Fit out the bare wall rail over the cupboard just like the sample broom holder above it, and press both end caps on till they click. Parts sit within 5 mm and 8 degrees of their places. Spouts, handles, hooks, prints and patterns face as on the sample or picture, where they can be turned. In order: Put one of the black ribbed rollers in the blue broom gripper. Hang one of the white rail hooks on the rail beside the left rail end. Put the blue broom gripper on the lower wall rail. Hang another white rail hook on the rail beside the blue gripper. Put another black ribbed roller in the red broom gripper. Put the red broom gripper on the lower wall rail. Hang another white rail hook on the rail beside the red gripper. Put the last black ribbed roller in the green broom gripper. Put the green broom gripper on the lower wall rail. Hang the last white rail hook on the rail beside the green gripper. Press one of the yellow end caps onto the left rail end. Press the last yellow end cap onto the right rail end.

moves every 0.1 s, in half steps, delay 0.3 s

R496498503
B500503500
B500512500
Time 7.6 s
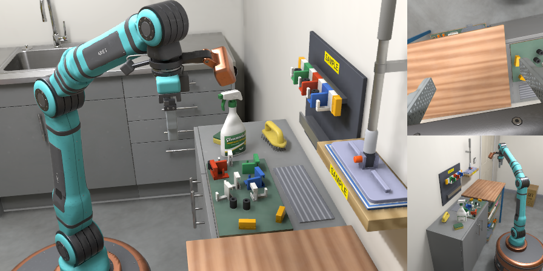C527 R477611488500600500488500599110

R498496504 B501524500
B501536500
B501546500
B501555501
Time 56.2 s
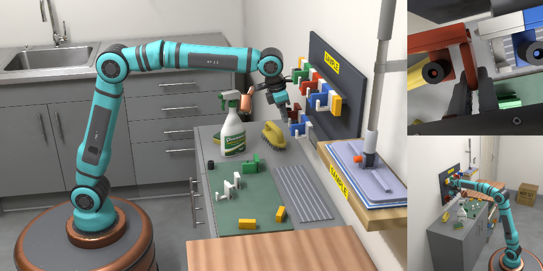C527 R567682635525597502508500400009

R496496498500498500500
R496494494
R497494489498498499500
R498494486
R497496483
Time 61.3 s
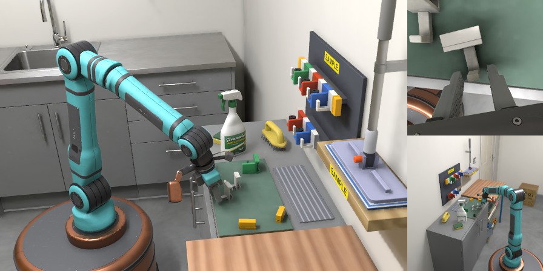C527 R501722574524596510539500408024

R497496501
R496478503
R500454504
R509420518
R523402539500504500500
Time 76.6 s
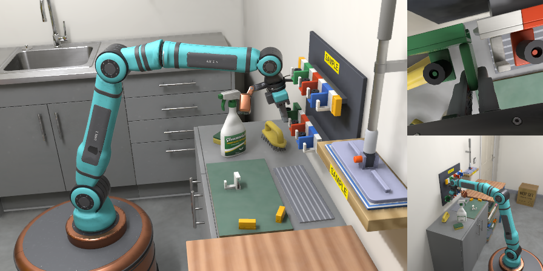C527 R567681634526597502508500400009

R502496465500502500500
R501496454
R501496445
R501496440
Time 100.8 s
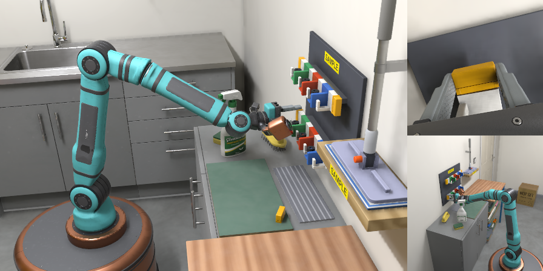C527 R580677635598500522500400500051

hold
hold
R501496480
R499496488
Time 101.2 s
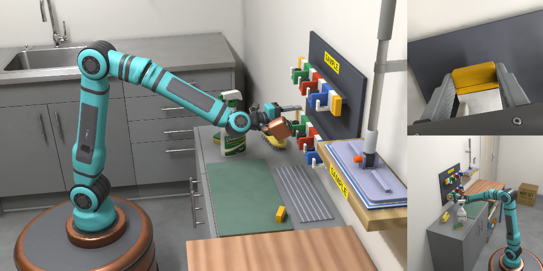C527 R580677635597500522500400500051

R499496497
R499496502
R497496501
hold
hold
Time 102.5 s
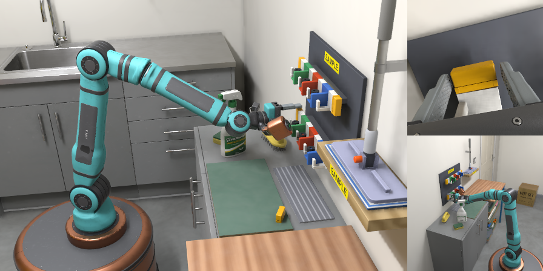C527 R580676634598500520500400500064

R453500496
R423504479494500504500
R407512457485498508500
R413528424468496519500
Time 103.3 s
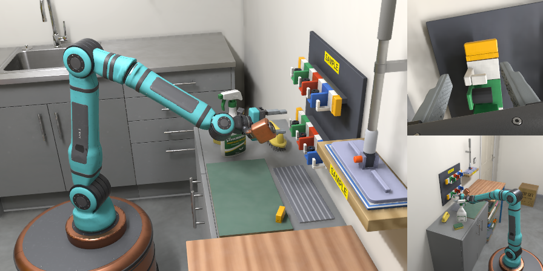C527 R563681623597512521509402516072

R468552360428492540500
R468550360428492540500
R470548361426492539500
R470548361427492537500
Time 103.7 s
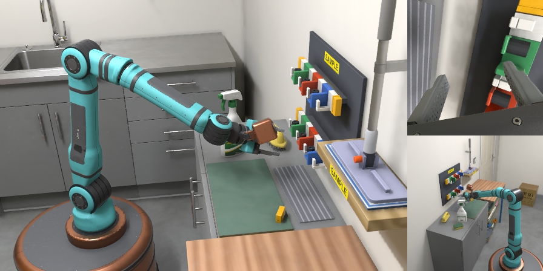C527 R557690603591539516527417549072

R469546358426492534500
R467544357427492532500
R471542359430492532500
R475540377445494524500
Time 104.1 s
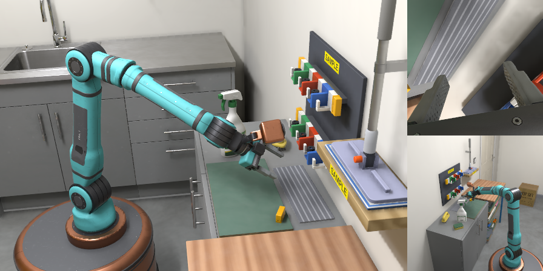C527 R552699575578563496538458582072

R484540400462496517500
R493538436479498510500
R499532466
R503520490
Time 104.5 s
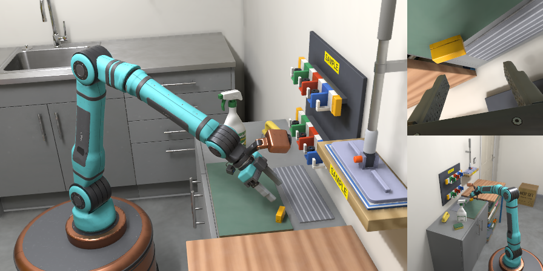C527 R548707552568569476538495592072

hold
hold
hold
R497498501
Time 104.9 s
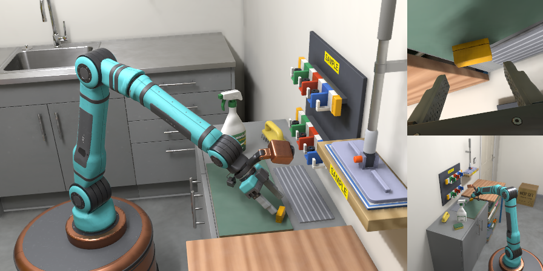C527 R548712548567570473538500593072

R499502502
R503518499
R510534498498498499500
R513544496
R512542495
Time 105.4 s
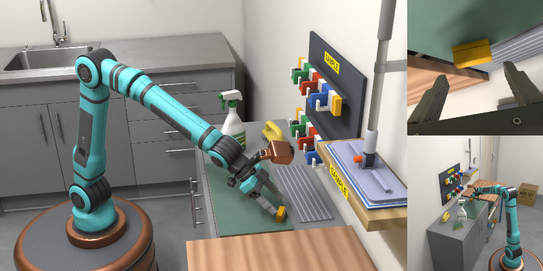C527 R548712548567569473538500593072

R506526496
R503514499500500500460
R500504500500500500460
R499500502500500500460
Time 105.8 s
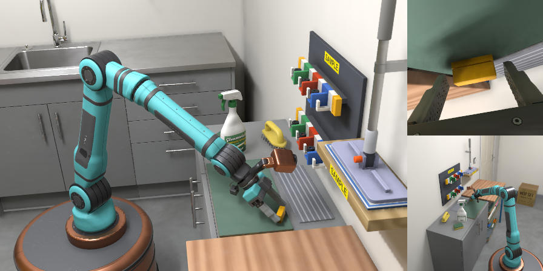C527 R551720547567569473537500593072

R499498502500500500490
R499496502500500500490
R499480502500500500490
R499460502504500497500
R504436502520494492500
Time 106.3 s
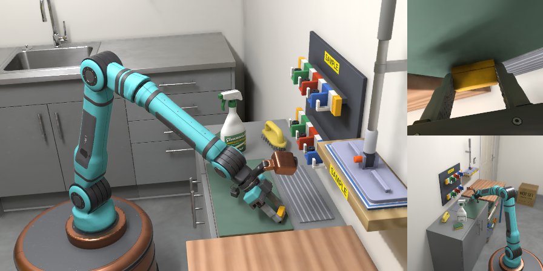C527 R551721547567569473537500593051

R508424502539488486500
R518418500560482479500
R525418499575476476500
R531418496585472474500
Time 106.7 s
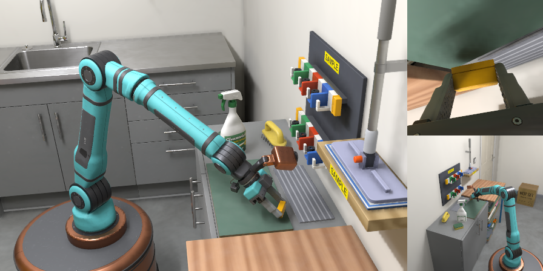C527 R551714547569569478536494593051

R533418492591470475500
R533420488593472480500
R533422483594472483500
R536424482594472487500
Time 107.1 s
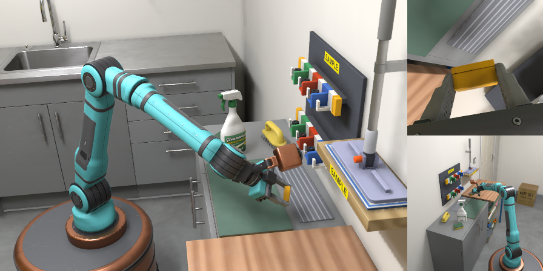C527 R556701546577561517520450584051

R542428483595472490500
R555430485592472495500
R570434491584474498500
R588446500561480500500
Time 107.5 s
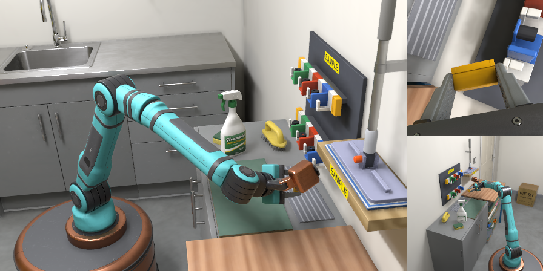C527 R563688544576533557504412546051

R599464513534490499500
R589478519513496500500
R570488520
R541494512
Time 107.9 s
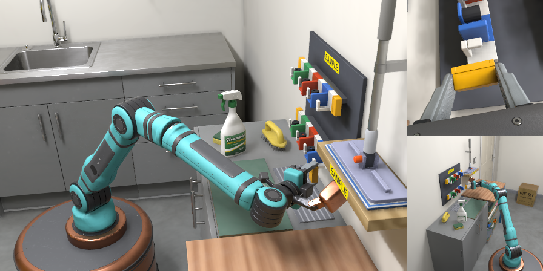C527 R575678542566502575500400504051

hold
hold
hold
hold
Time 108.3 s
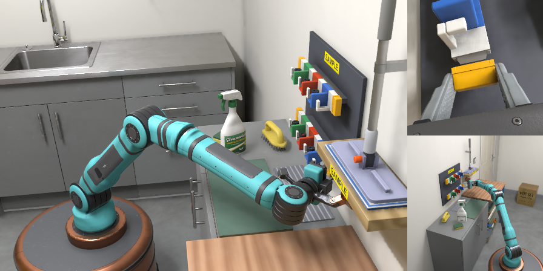C527 R587677544566500575500400500051

hold
R499496502
R499494502
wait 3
R497496505
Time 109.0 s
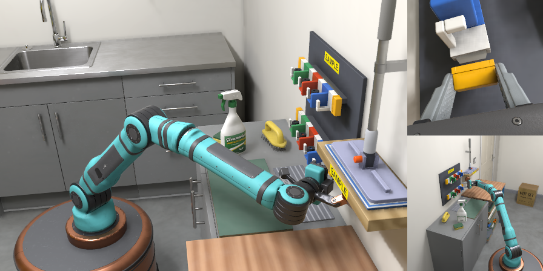C527 R587677544566500575500400500051

R496498507501500498500
R496496512
R497496514
R496496516
R496498516
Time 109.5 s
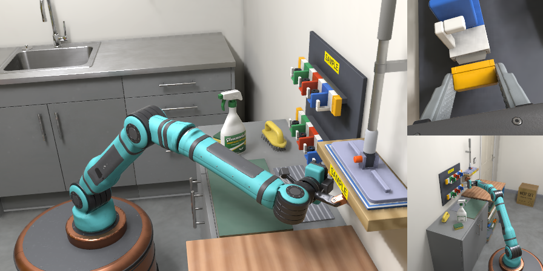C527 R587676545566500575500400500051

R495498513
R496496512
hold
R496496507500500500500
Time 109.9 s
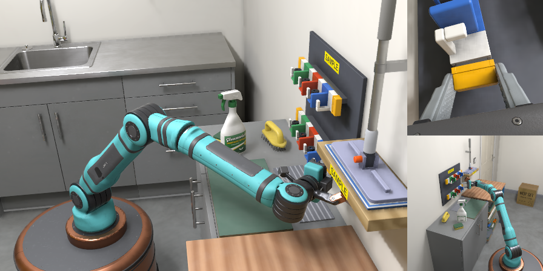C527 R587676547566499575499400500051

hold
hold
R496496516
R495496522
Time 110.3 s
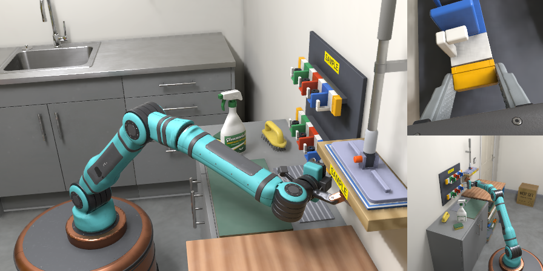C527 R587677548566499575499400500051

R496496525
hold
hold
R494496520
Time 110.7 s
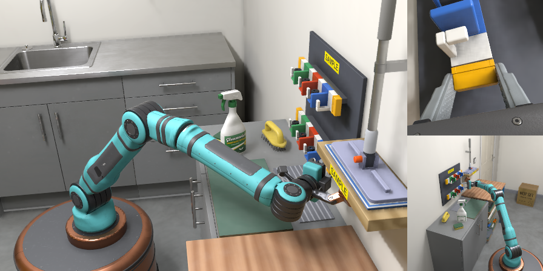C527 R587677548568499574499400499051

hold
R495496518
R495496509
R496496498
R496496498
hold
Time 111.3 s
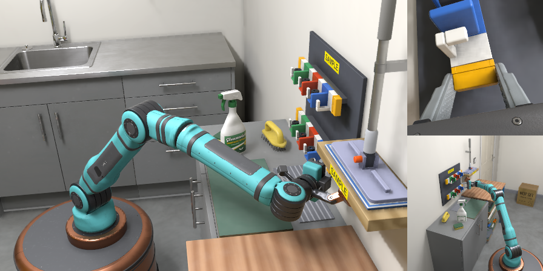C527 R587676548568499574499400500051

hold
hold
R497496505500498500513
R497496505
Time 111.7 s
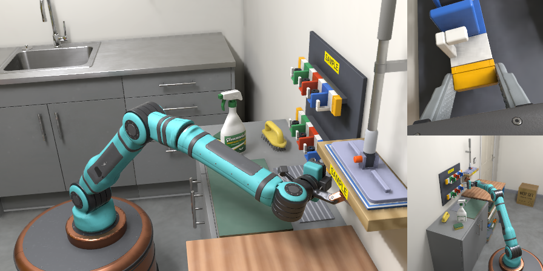C527 R587676548566499575499400500051

hold
hold
hold
hold
hold
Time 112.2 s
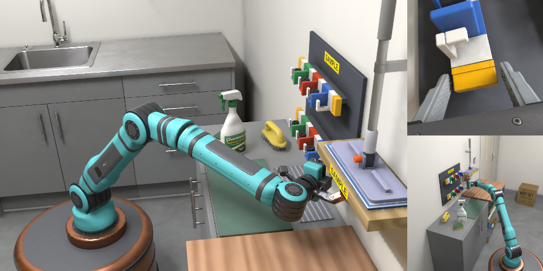C527 R587676548566499575499400500064

hold
R495496502
R482498500
R464498500
R430498496
R403496496
R391496494
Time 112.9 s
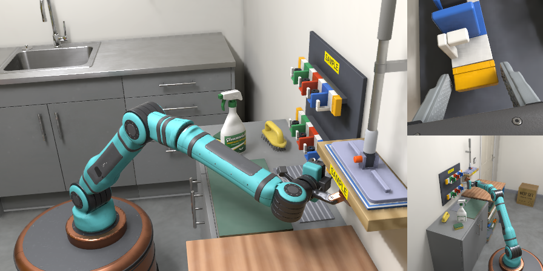C527 R586677548566499575499400500064

R397494495500500500540
R421496496500500500540
R446498500499500502540
R470498501499500502525
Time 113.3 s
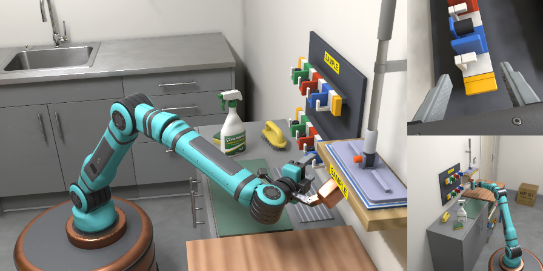C527 R568677546566499575499400500064

hold
hold
hold
hold
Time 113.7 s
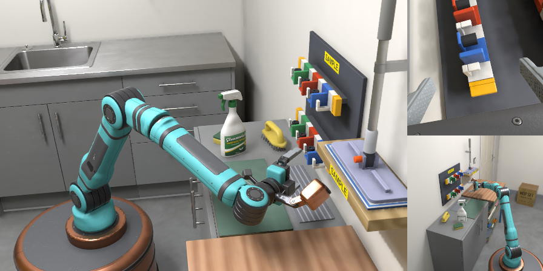C527 R561677546567499575500400499110

hold
hold
hold
hold
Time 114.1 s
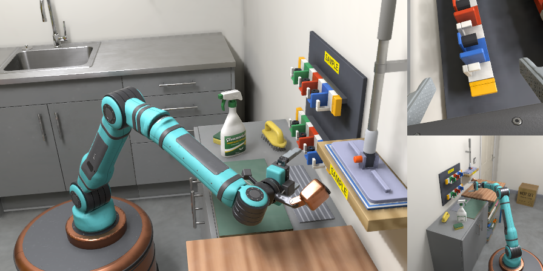C527 R561677546566500575500400500110

hold
hold
hold
hold
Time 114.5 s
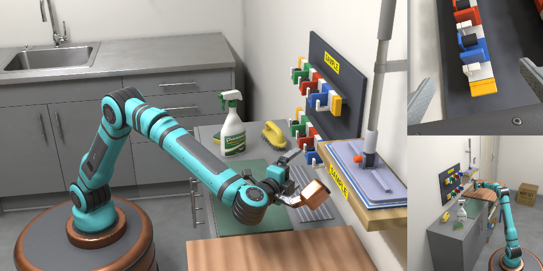C527 R561677546566500575500400500110

done
